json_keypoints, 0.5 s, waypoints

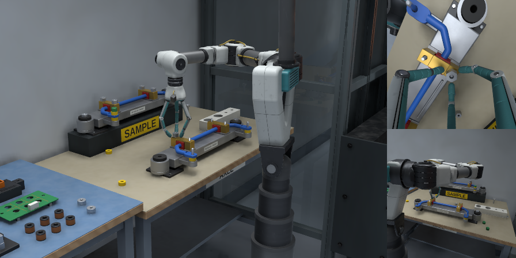R 458 -116 936, 0 0 -100, 99 -15 0, 37, tips 0 -25 199, 21 12 199, -22 13 200. Base. Camera -466 1726 1648, 40 -86 -32, -91 -42 0
{"arm": {"points": [458.0, -115.3, 1055.9, 430.0, -111.3, 935.9, 486.4, -120.0, 936.0], "thumb": [0.0, -24.8, 199.2], "index": [21.3, 12.2, 199.1], "middle": [-22.0, 12.8, 199.5]}, "base": [0.0, 0.0, 0.000]}

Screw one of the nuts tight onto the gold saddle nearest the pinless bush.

{"arm": {"points": [458.0, -115.8, 1055.9, 431.8, -126.1, 935.8, 484.8, -105.4, 935.9], "thumb": [0.0, -24.2, 199.1], "index": [20.4, 11.7, 199.1], "middle": [-21.0, 12.2, 199.5]}}
